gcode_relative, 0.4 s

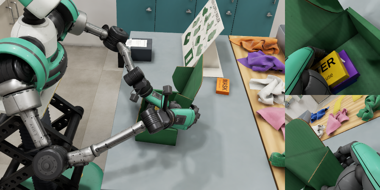R 584 -92 970, 1 94 -34, 97 -8 -21, 49, tips 14 12 124, 21 76 126, 4 75 125, -12 76 122, -28 75 109. L 497 -8 816, 1 -1 -100, -100 7 -1, 79, tips 14 0 124, 21 -93 126, 4 -94 124, -13 -96 122, -28 -96 107. Base. Camera 498 -1046 1719, -5 80 -60, 100 8 2

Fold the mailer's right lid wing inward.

T1 G91 G1 X6.4 Y6.8 Z3.8 A0.6 B1.0 C0.8 S41.9
T1 M100 (index) 0.3 -7.7 0.0
T1 M100 (middle) 0.0 -6.2 0.0
T1 M100 (ring) 0.0 -6.2 0.0
T1 M100 (little) -0.2 -6.6 0.0
T2 G91 G1 X0.0 Y0.0 Z0.0 A0.0 B0.0 C0.0 S78.7
